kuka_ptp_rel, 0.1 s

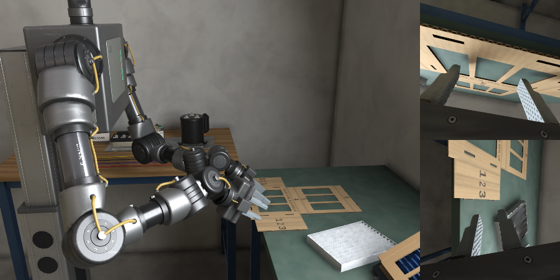R joints 9 37 -36 115 -14 -46 -43, 525 -193 88, 74 32 -58, 54 23 81, 24. L joints 15 -7 -44 82 45 -52 -2, 582 26 23, 73 -2 -68, 2 100 0, 84. Torso joints 843. Base. Camera 339 -1095 602, 5 95 -31, 100 -6 -2

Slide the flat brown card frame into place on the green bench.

R: PTP_REL {A1 -2.24, A2 -1.36, A3 1.28, A4 0.70, A5 3.05, A6 -0.35, A7 2.36}
L: PTP_REL {A1 -0.19, A2 -0.07, A3 0.26, A4 -0.62, A5 -0.69, A6 0.69, A7 0.56}
